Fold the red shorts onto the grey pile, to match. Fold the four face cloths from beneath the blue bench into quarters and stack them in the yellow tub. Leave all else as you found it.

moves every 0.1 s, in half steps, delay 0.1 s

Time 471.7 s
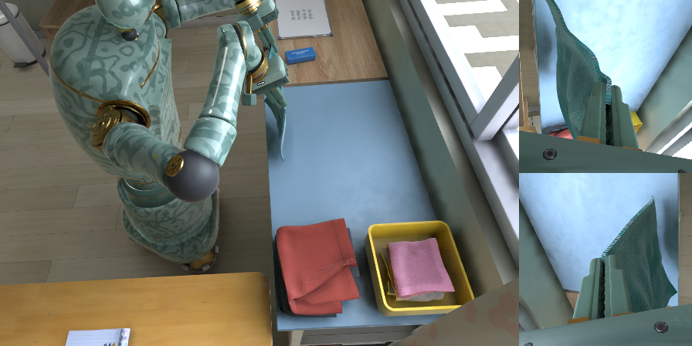C557 R508660410542590511410543496003e468626336 L505661462544586474590456505003e481657534

hold
hold
L498498500
hold
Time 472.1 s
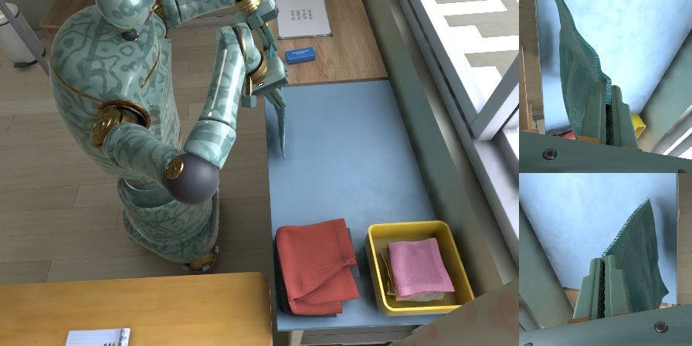C557 R508661410542590512410543496003e467627335 L505661463543587475590457504003e480656534

hold
hold
hold
hold
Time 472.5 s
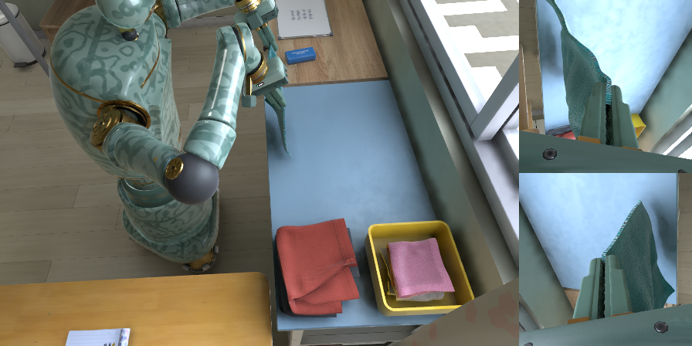C557 R508661410542590512410543496003e467627335 L505661462543587475590457504003e481655534

hold
hold
hold
hold
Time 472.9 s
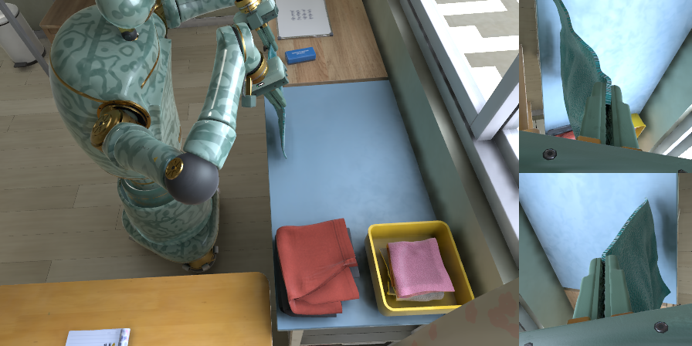C557 R508661410542590512410543496003e467627335 L505661462543587475590457504003e481655534

hold
hold
hold
hold
